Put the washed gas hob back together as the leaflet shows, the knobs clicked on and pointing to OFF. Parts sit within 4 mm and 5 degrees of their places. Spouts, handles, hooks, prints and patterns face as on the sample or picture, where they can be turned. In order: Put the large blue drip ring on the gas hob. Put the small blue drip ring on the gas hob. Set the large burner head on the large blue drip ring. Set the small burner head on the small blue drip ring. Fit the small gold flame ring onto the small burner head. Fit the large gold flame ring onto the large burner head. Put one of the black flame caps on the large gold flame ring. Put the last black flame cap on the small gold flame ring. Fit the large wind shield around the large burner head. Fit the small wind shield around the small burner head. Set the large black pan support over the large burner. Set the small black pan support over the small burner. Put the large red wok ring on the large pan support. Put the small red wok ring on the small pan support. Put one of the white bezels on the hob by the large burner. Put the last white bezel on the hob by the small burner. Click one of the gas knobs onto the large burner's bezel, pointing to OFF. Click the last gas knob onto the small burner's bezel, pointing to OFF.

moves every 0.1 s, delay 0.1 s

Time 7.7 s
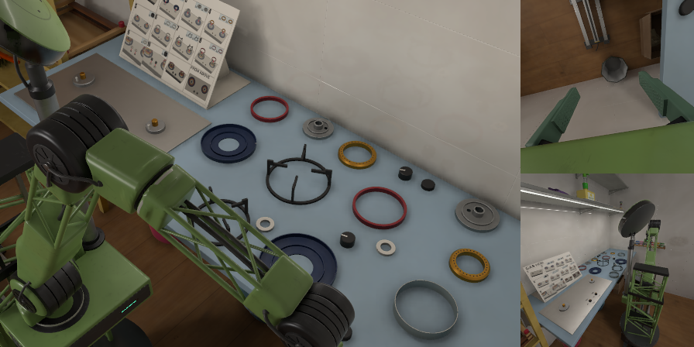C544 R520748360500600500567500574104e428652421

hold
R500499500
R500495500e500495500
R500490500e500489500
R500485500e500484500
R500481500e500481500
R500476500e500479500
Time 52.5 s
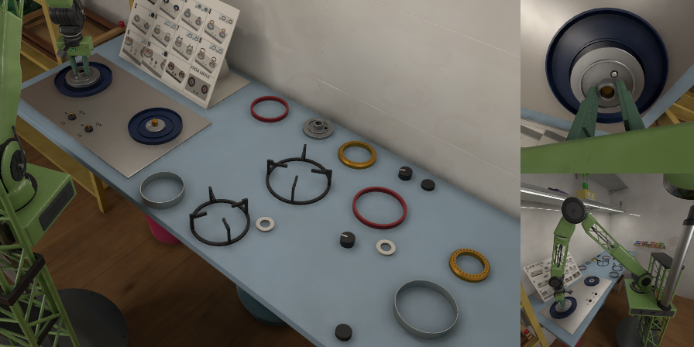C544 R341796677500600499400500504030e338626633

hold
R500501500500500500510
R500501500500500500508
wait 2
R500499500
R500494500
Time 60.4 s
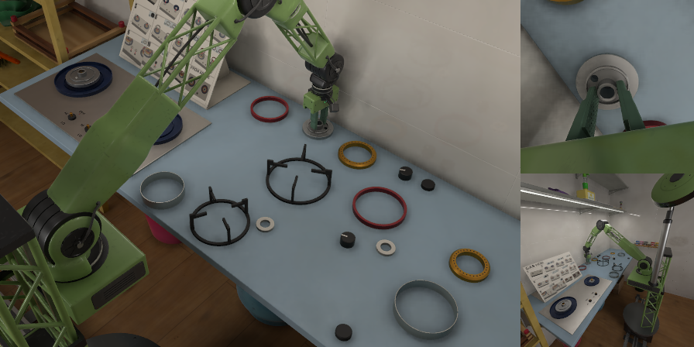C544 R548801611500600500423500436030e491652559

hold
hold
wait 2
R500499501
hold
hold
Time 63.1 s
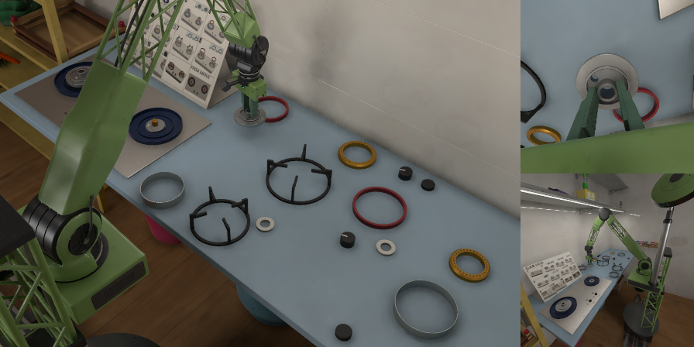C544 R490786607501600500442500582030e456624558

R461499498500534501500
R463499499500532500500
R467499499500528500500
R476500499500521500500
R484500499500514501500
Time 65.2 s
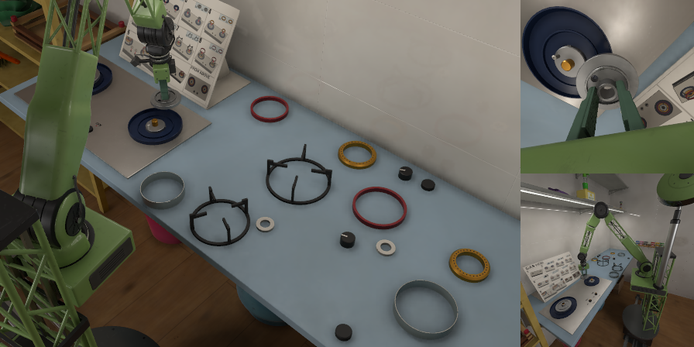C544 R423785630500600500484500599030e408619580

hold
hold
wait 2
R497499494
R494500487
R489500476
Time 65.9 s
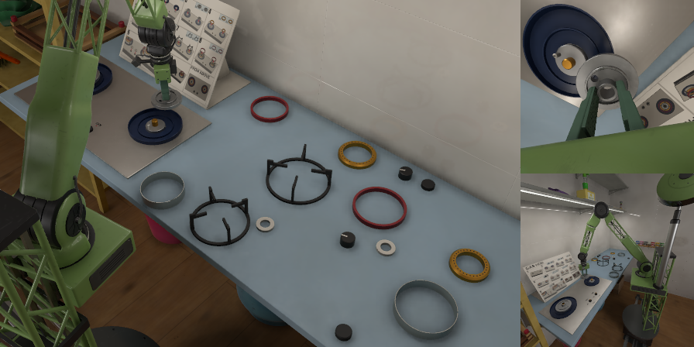C544 R423785629500600500484500599030e408618579

R485501468500499500500
R483505465
R485511469
R491515482
R497514494
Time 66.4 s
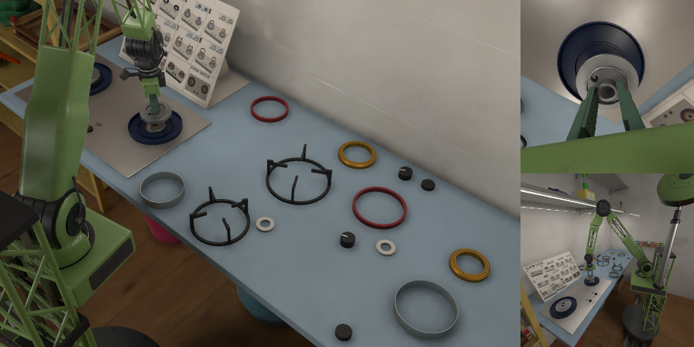C544 R415788613500600501483499599030e405616576

R500513500
R501511500
R500509500
R500508500
R500505500
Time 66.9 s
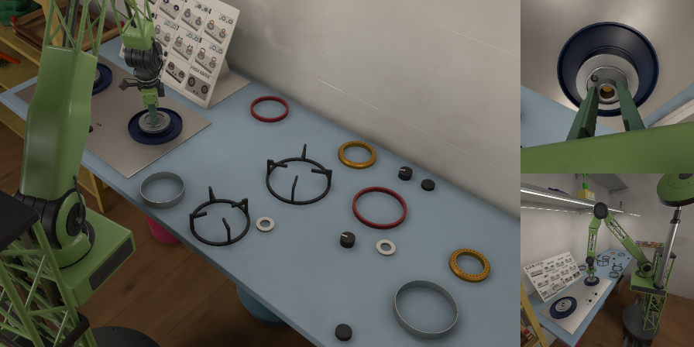C544 R415795611500600500483500599030e406620582

hold
R500500500
hold
R500501500500500500510
R500501500500500500508
hold
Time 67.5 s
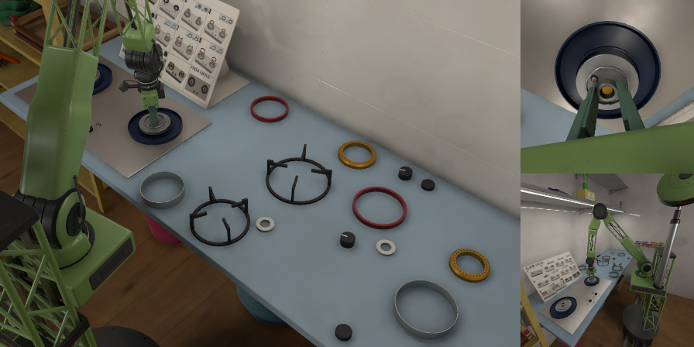C544 R415797611500600500483500599030e407621583

hold
R500498500
R500493500
R501487500
R506478501500497500500
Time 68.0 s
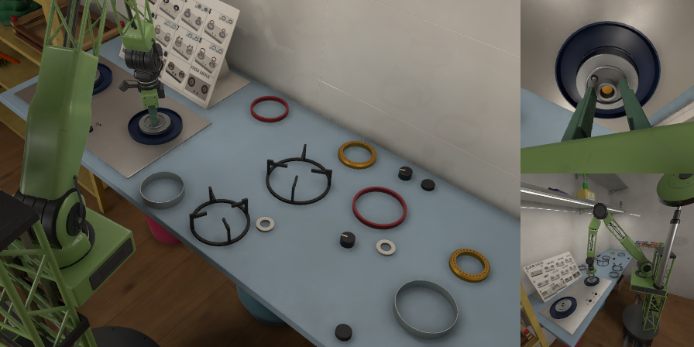C544 R415796611500600500483500599038e406621582

R514473502500494500490
R526478502500490500500
R536488503500486500500
R544496505499482500500
R548498505500481500500
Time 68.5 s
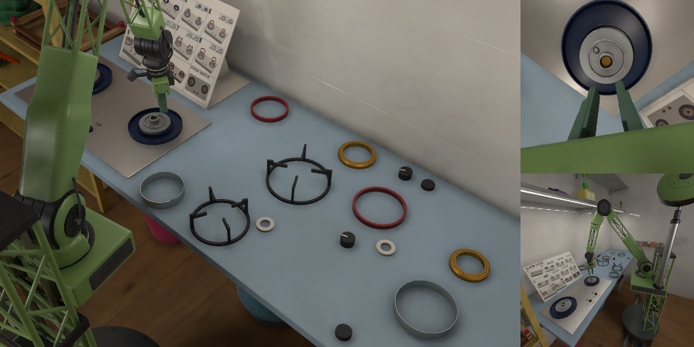C544 R425785612500600500469500595028e411614572

R550500505500480500500
R551501504500479500500
R550501505500479500500
R551500505500480499500
R551499505500480499500
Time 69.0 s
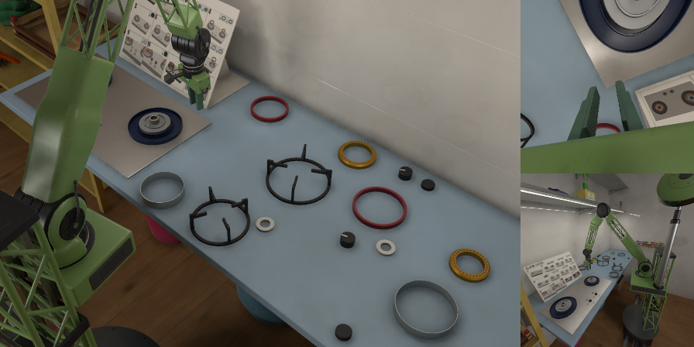C544 R452785615499600500435500576028e429618570

R551500505500480500500
R551501505500479500500
R550500505500480499500
R545500505501482499500
R539500504501484500500
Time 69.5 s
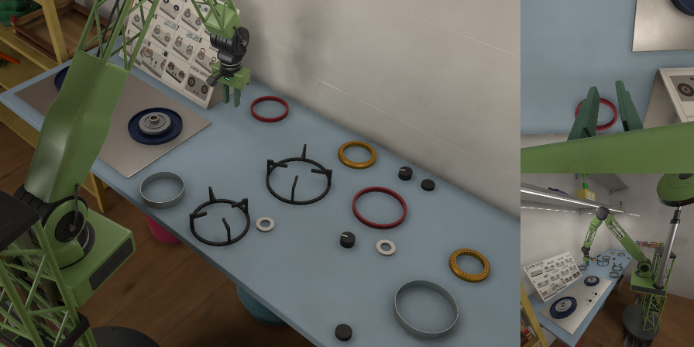C544 R480784618500600500411500546028e445623568

R527500503500489500500
R516500501500493499500
R507500501
hold
R500500500500500500500
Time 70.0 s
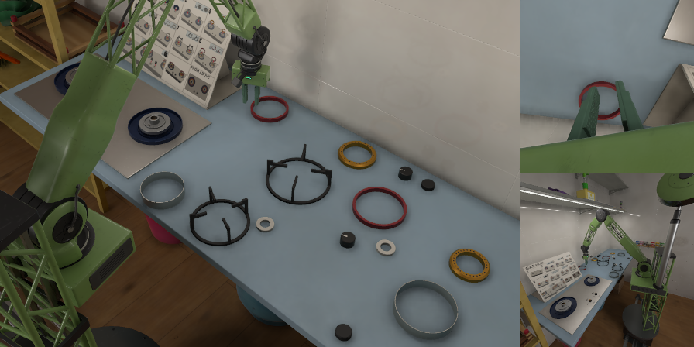C544 R493784619500600500404500529028e452627567

hold
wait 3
R501501500
hold
hold
hold
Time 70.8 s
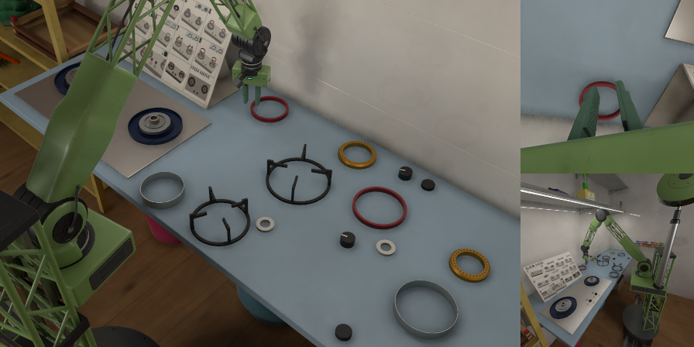C544 R494785619500600500404500529028e452627567

hold
B499496497
B498488493
B497479488
B495471483
B494464478
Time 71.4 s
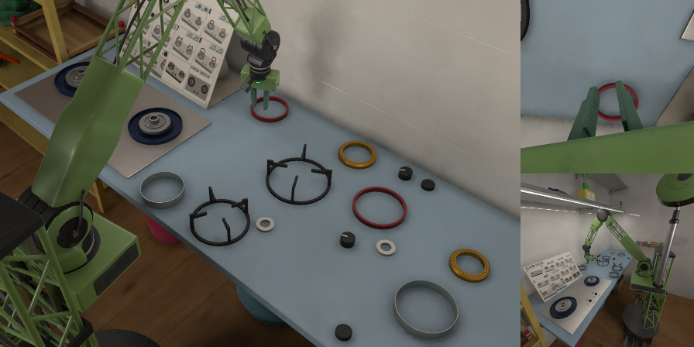C544 R502785611500600500405500531028e458627562

B494457474
B494451471
B494446468
B495441465
B497437463
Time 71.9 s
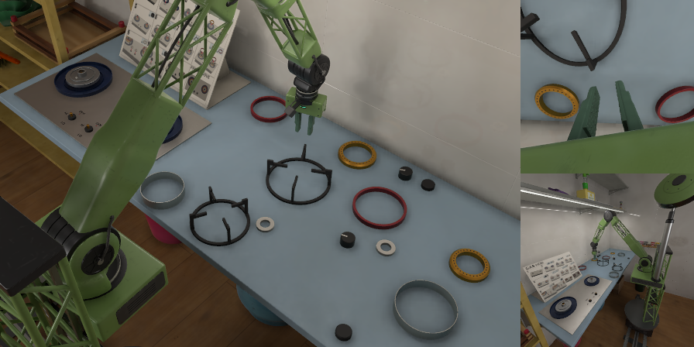C544 R538785579500600500409500542028e486627536

B498435462
B500435462
B502436462
B503437463
B505439465
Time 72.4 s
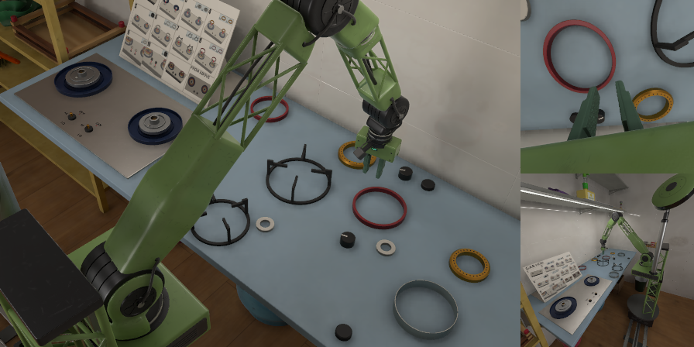C544 R583785533500600500416500554028e525627498

B507443467
B508449469
B508455472
B507462477
B506469481
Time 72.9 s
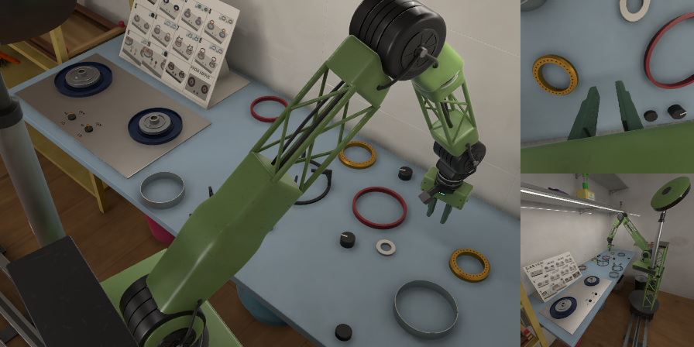C544 R618785493500600500423500564028e557627464

B506476485
B504484490
B502493496
hold
hold
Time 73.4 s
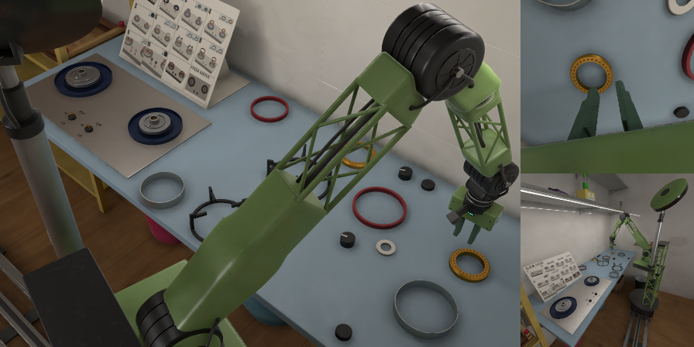C544 R629785480500600500426500567028e569627450

hold
hold
hold
hold
R500507500
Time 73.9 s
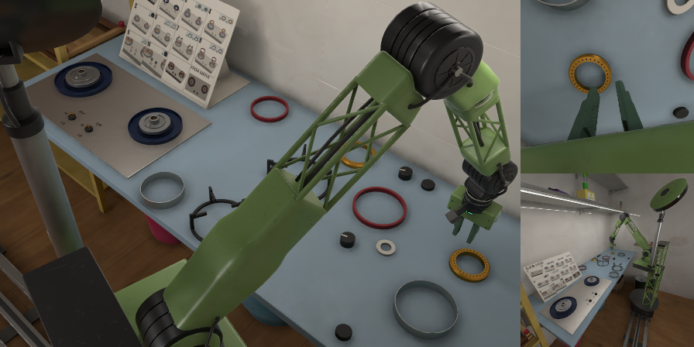C544 R628785480500600500425500567028e569627451

R499517501
R499530502
R499538502
R499535501
R500525500
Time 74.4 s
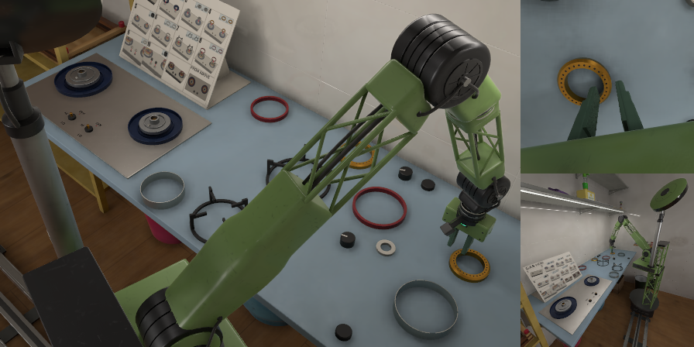C544 R628799481500600500426500567028e575634454

R499515499
R499512499500500500472
R500506501
hold
R501499501
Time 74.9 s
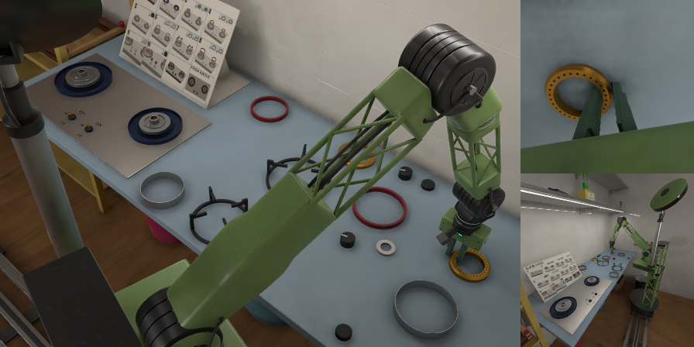C544 R628805481500600500426500567015e579640456

hold
hold
hold
hold
hold
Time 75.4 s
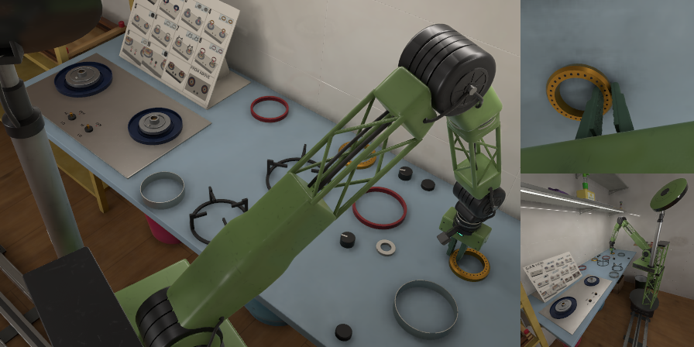C544 R628805481500600500425500567015e579640456

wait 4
R500493500
R500485500
R499473499
R498464500
R490459505499501500500
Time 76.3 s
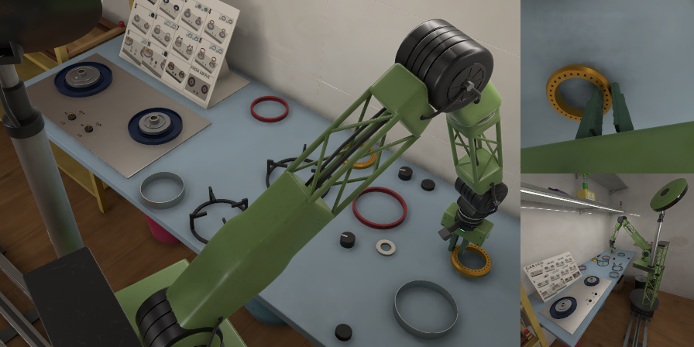C544 R628799481500600500426500567015e576636455

R480461511499502500500
R469473518500503499500
R461486522500504499500
R457495523500505500500
R456498523500505501500
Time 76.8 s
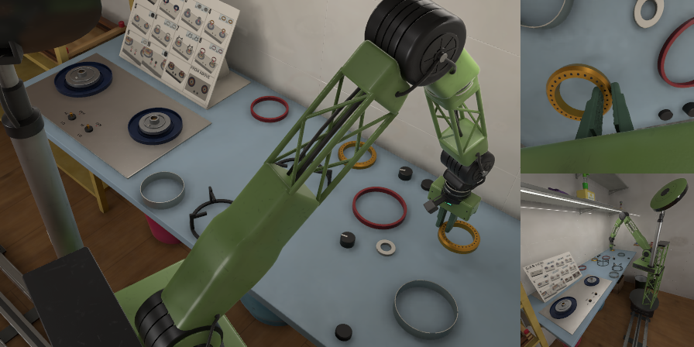C544 R615783488501600500429500570015e561623456

R456499523500505500500
R457499524499505500500
R460498522500504500500
R465499519500504500500
R474499513500503500500
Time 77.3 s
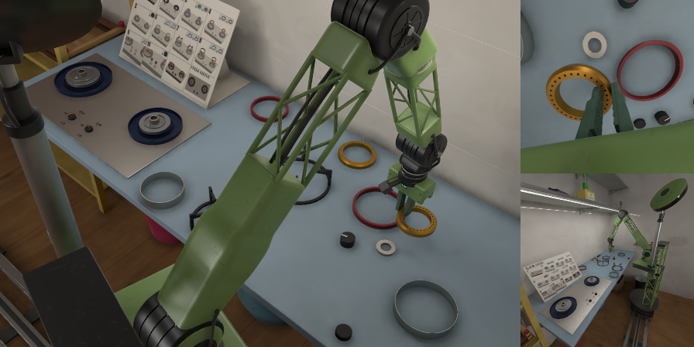C544 R592783501500600500436500577015e548618466

R484499508
R493499504500501500500
hold
hold
hold
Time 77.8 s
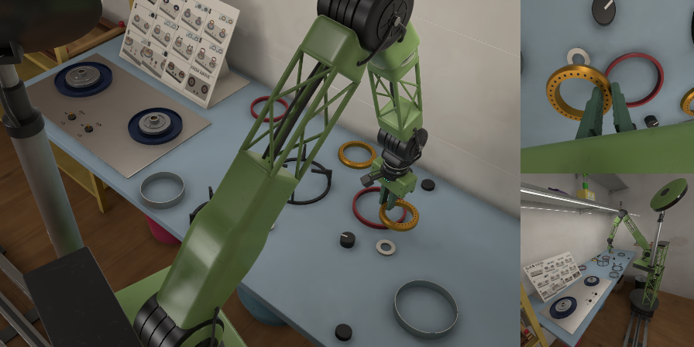C544 R584783505500600500438500579015e543617469

hold
hold
hold
R500500500
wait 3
B499501502
B498504510
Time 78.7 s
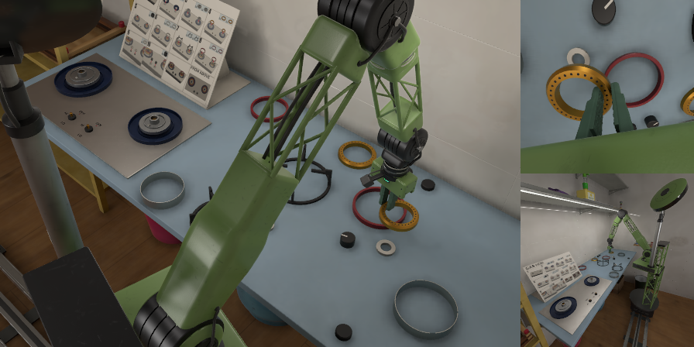C544 R584783505500600501438500579015e544617470

B498509521
B497515531
B495519541
B495523550
B496527558
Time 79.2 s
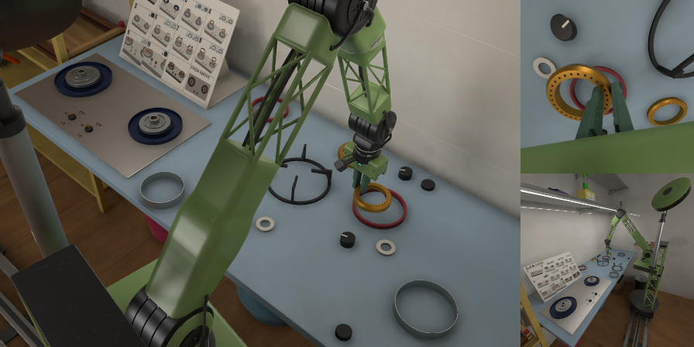C544 R564783524500600501430500571015e531618482

R500499500 B496531565
B497535571
B499538575
B501539578
B503539579
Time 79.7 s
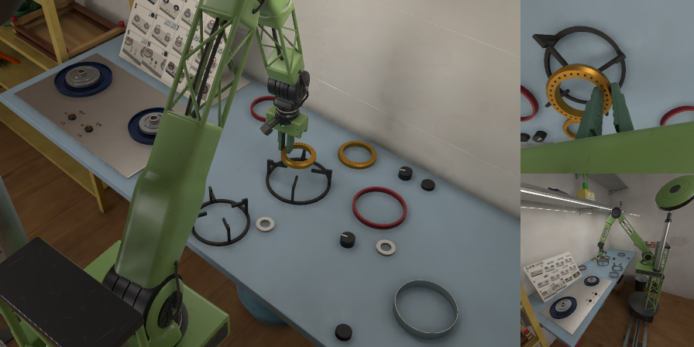C544 R512783564500600500414500551015e493617513

B505538579
B508537577
B510535573
B510532569
B511528563
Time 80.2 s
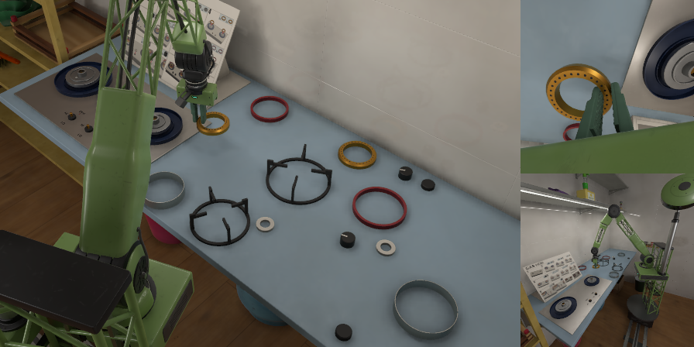C544 R448783595500600500403500524015e443617540

B511524556
B510520547
B509515538
B507511528
B504507517
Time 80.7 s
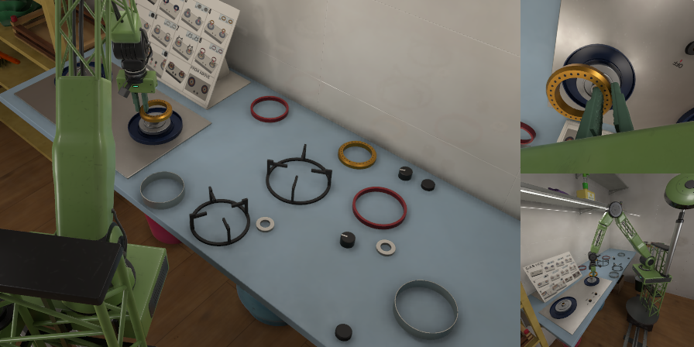C544 R405783607500600500400500506015e407617553

hold
hold
hold
hold
hold
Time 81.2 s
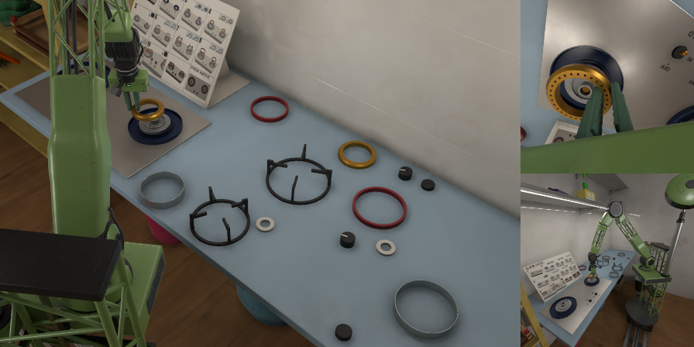C544 R401783607500600500400500504015e402617554

hold
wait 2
R503504504
R506510508
R508520510
R507525508500500499500
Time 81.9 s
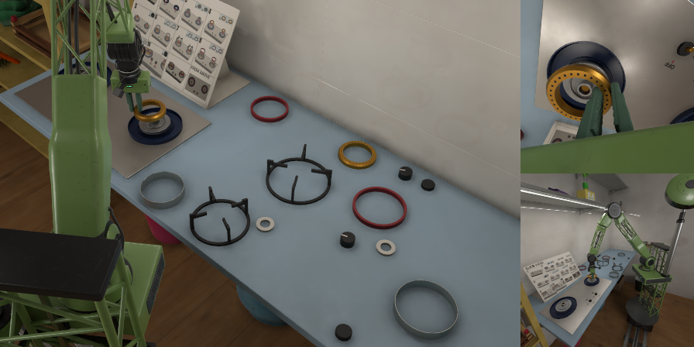C544 R402787610500600500400500504015e403619556

R505523505
R502516501
R500510499
R499509500
R500505500
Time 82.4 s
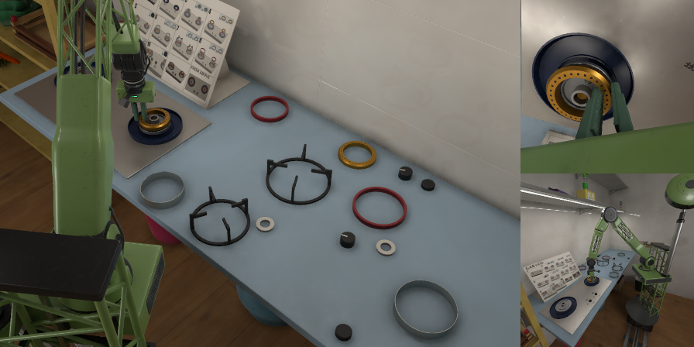C544 R404797612500600500400500504015e404627565

hold
hold
hold
R500501500500500500510
R500501500500500500506
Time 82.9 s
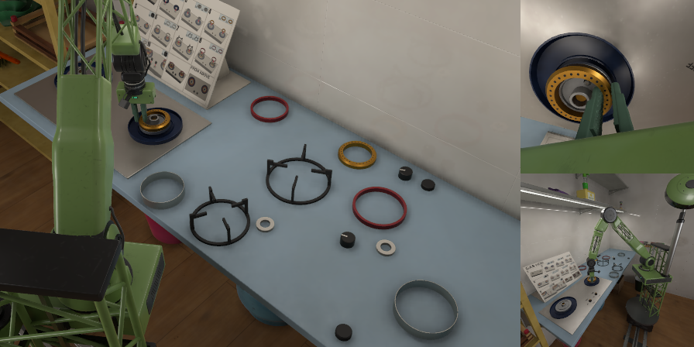C544 R404798612500600500400500504015e404628566

hold
hold
R500498500
R500491500
R504481500
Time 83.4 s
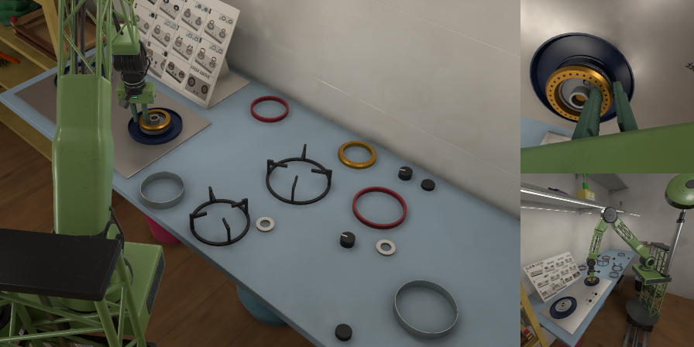C544 R404797612500600500400500504021e404628565

R509472501500499500500
R520473503500497500506
R532481505500495500500
R542491507499493500500
R547497508499492500500
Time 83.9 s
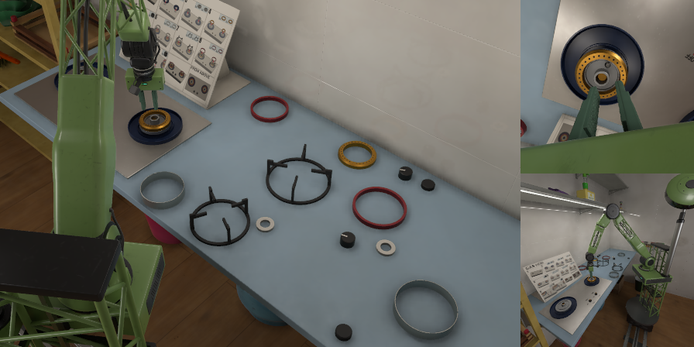C544 R415785613500600500400500498027e410621558

R550499507500492500500
R551500507501492500500
R551500507500492499500
R552500508500492499500
R552501508500492500500
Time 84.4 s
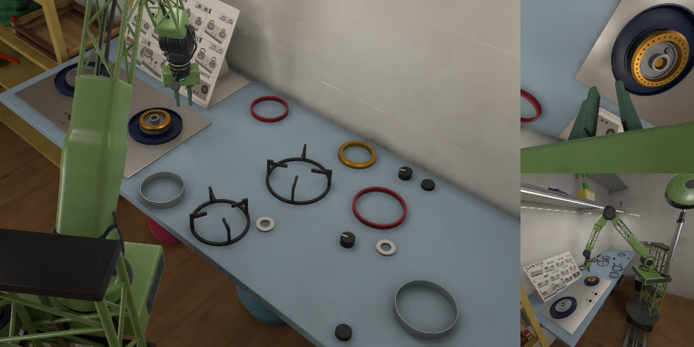C544 R442784617500600500402500482027e428623558

R552500507500491500500
R549500507500492499500
R546500507500493499500
R538501506500494500500
R526501504500496500500
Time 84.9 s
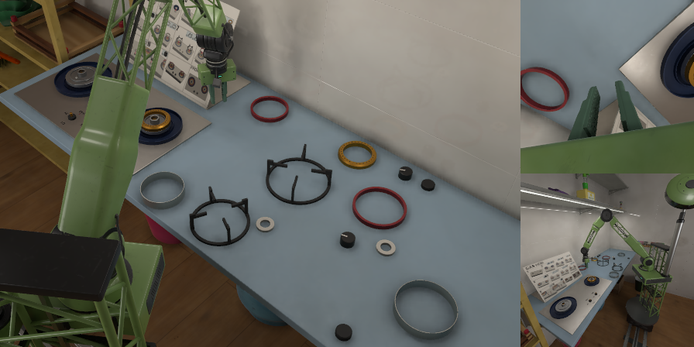C544 R469785621500600500405500468027e445627558

R514499502
R505499501501499499500
R501500500
hold
R500500500
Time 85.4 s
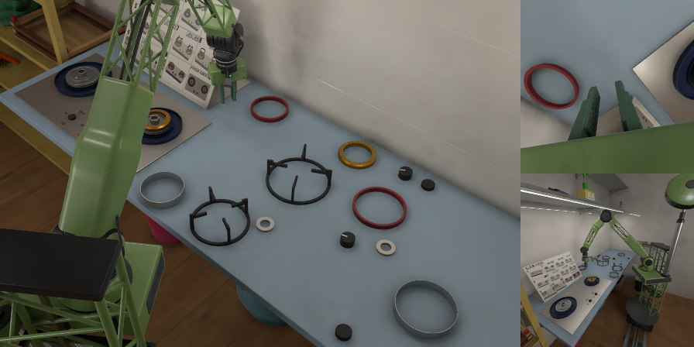C544 R474785622500600500406500465027e449628557

B499499496
B498496484
B496493468
B493490453
B491487441
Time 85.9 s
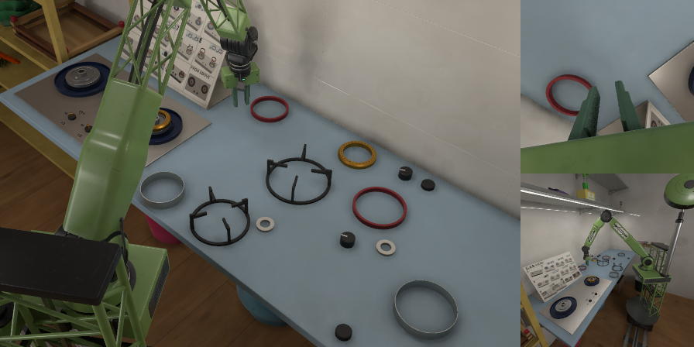C544 R489785615500600500404500471027e457628554

B491485434
B492484432
B493484435
B495486443
B496489454
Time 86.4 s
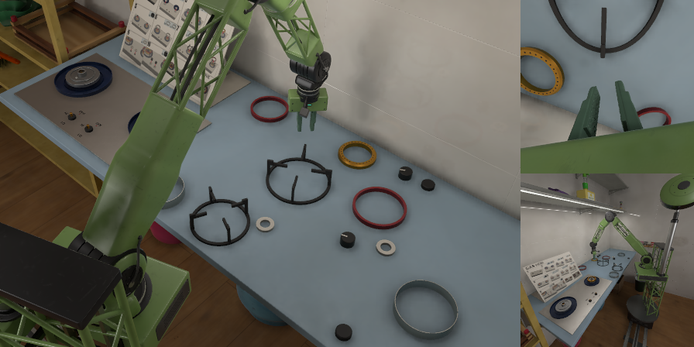C544 R539785582500600500400500495027e492628532

B498493469
B500497486
hold
hold
hold
